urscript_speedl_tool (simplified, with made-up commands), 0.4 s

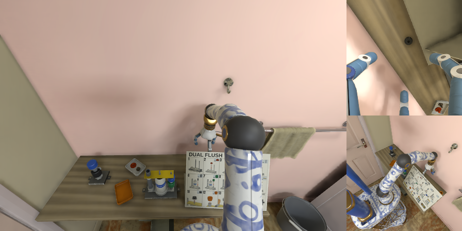R 196 589 548, 1 100 0, -85 1 -53, 104, tips 0 -63 147, 51 30 147, -49 29 147. Base. Camera 776, 0 55 83, 100 0 0

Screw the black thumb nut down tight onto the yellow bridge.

speedl(in_tool([0.023, -0.005, 0.069, 0.00, 0.00, 0.00]), a=5)
rq_move(124)
set_thumb([0.000, 0.026, 0.000])
set_index([-0.030, -0.018, 0.000])
set_middle([0.030, -0.018, 0.000])
set_base([0.000, 0.000, 0.000])
